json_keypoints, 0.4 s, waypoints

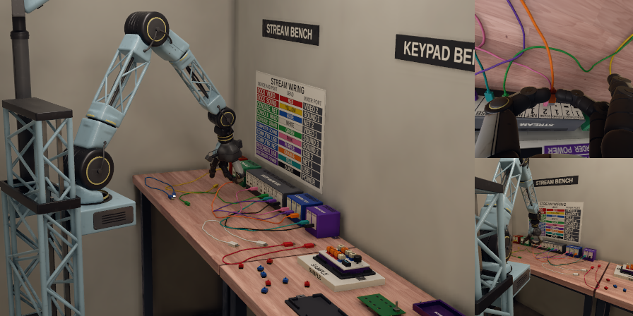R 716 105 84, 27 11 -96, 1 99 12, 7, tips 0 -18 158, 30 105 171, 0 13 161, -30 105 171. Base. Camera -899 -2158 818, 57 79 -23, 81 -58 1
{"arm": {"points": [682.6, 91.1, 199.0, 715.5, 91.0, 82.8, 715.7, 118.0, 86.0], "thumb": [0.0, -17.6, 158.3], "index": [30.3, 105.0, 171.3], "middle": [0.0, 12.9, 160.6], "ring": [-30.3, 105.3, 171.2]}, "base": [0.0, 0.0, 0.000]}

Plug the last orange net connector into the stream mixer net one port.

{"arm": {"points": [715.5, 62.3, 166.6, 749.2, 58.6, 51.1, 753.2, 78.1, 53.4], "thumb": [0.0, -3.6, 149.3], "index": [30.3, 102.1, 172.7], "middle": [0.0, -8.6, 147.0], "ring": [-30.3, 102.7, 172.3]}, "base": [-0.1, 0.0, 0.000]}
